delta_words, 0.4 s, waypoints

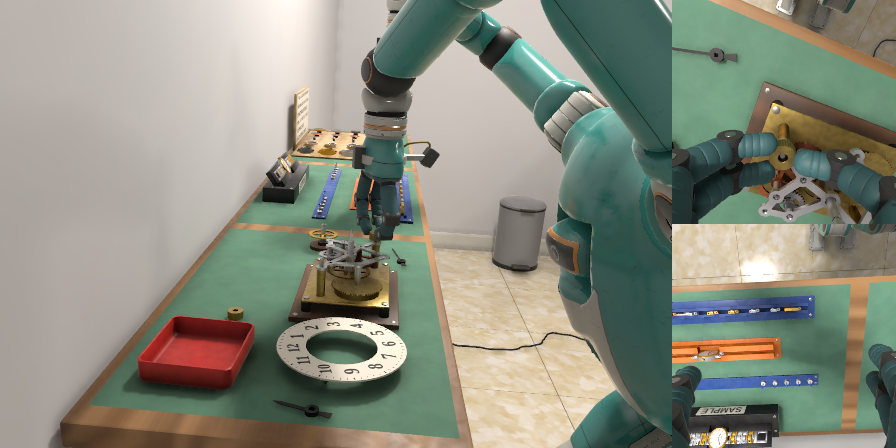R 124 143 1235, 0 100 0, -8 0 -100, 126, tips 0 -75 146, 12 74 147, -12 74 147. L 73 283 864, 0 100 1, 23 1 -97, 11, tips 0 15 129, 12 -13 131, -12 -14 132. Base. Camera 355, 1 30 96, 100 -5 0

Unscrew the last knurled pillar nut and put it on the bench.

R right 0 L left 1 up 13 cw 1 close 11t500497498i500503498m500506496 B500500500
